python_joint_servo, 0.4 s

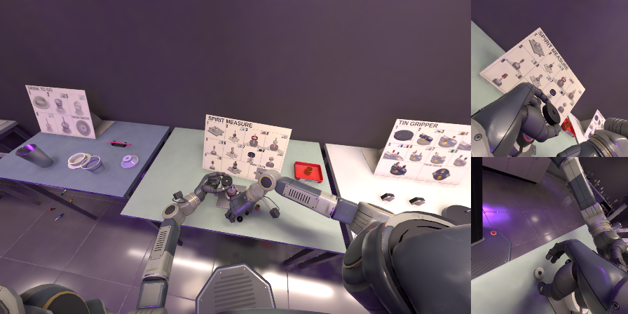R joints 56 46 -105 93 78 -62 -66, 347 -68 49, 0 0 -100, -20 98 0, 50, tips 16 14 124, 24 79 125, 7 79 125, -10 40 66, -21 39 59. L joints 30 0 -35 76 103 -50 -20, 465 -25 151, -2 -100 0, -100 2 0, 28, tips 15 -17 124, 15 -74 125, 7 -45 62, -10 -43 56, -22 -42 50. Torso joints 723. Base. Head -9 50. Camera 110 -12 730, 64 -10 -76, -15 -99 0
right.servo_j([0.977, 0.805, -1.838, 1.622, 1.369, -1.081, -1.153])
right.gripper.move(0.050)
right.move_thumb(0.016, 0.014, 0.124)
right.move_index(0.024, 0.079, 0.125)
right.move_middle(0.007, 0.079, 0.125)
right.move_ring(-0.010, 0.040, 0.066)
right.move_little(-0.021, 0.039, 0.059)
left.servo_j([0.527, -0.005, -0.619, 1.320, 1.791, -0.880, -0.343])
left.gripper.move(0.028)
left.move_thumb(0.015, -0.017, 0.124)
left.move_index(0.015, -0.074, 0.125)
left.move_middle(0.007, -0.045, 0.062)
left.move_ring(-0.010, -0.043, 0.056)
left.move_little(-0.022, -0.042, 0.050)
torso.move(0.723)
base.move(0.000, 0.000, 0.000)
head.move(-0.151, 0.868)

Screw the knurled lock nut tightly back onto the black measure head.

right.servo_j([0.974, 0.805, -1.835, 1.617, 1.372, -1.082, -1.157])
right.move_middle(0.007, 0.078, 0.125)
left.servo_j([0.487, 0.001, -0.655, 1.301, 1.844, -0.804, -0.387])
left.gripper.move(0.013)
left.move_thumb(0.016, -0.035, 0.121)
left.move_index(0.016, -0.057, 0.122)
left.move_middle(0.007, -0.044, 0.063)
left.move_little(-0.021, -0.042, 0.050)
head.move(-0.153, 0.868)
